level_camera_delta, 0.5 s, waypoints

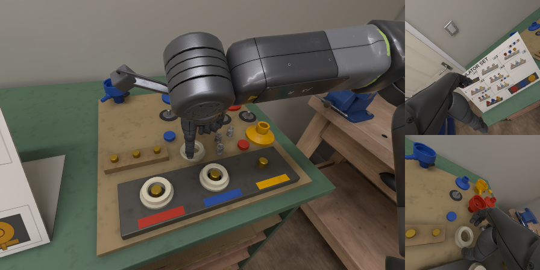R 9 292 297, 0 100 0, 19 0 98, 62, tips 15 8 124, 24 85 125, 6 85 126, -10 40 66, -22 39 59. L -450 14 -39, 0 100 0, 36 0 -93, 96, tips 15 12 123, 21 -106 124, 4 -106 125, -13 -107 122, -28 -104 102. Base. Head -22 30. Camera 347, 6 68 73, 100 -9 0

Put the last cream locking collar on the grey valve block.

R499520500500500500489t500506500i500494500m500493500r500500499l500500499 L500500500500500500500 B500500500 E501500
